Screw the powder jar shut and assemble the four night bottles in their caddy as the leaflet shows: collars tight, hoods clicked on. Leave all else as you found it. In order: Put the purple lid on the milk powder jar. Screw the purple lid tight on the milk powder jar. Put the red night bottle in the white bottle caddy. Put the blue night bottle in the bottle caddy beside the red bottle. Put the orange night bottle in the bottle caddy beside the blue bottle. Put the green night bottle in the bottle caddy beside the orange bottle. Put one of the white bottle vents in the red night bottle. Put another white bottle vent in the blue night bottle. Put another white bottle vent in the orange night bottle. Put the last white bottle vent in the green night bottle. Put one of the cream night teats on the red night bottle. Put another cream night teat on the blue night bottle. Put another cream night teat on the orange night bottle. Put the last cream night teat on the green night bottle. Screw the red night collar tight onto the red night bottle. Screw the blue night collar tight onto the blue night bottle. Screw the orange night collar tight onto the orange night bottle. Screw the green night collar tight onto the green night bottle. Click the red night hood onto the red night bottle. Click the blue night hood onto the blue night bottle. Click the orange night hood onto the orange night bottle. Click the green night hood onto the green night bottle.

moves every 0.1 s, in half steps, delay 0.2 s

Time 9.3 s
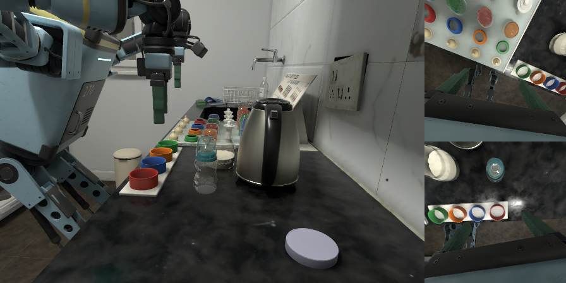C516 R475526392499600500512500401110e406470358 L471516492499600500511500401110e448461567

B508461484
B508461485
B508462485
B508463485
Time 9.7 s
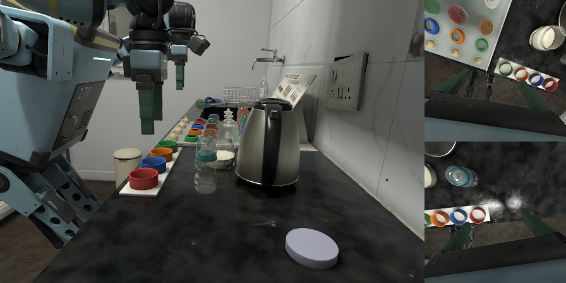C516 R475526370499600500507500400110e405470339 L476516471499600500507500400110e457461546

B508464486
B507465487
B507467487
B507468487
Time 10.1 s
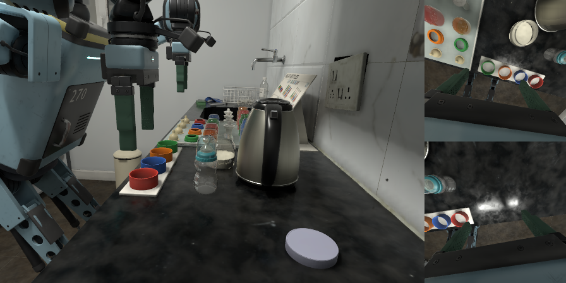C516 R474526350499600500502500400110e403470322 L480516450499600500502500400110e464461526

B506470488
B506473490
B506475491
B505477491
